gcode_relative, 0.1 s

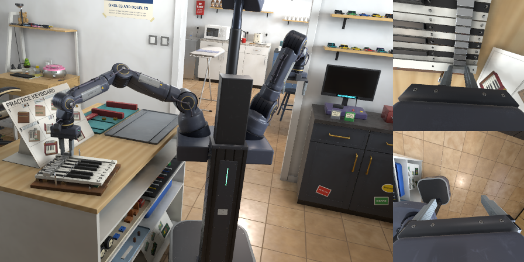R 285 -425 1109, 0 0 -100, 0 -100 0, 110. L -237 701 912, -1 0 -100, 15 99 0, 27. Base. Camera -1565 268 1544, 93 -8 -35, -5 -100 8

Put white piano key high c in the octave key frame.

T2 G91 G1 X-0.1 Y0.1 Z-2.7 A0.0 B0.0 C-0.3 S0.3
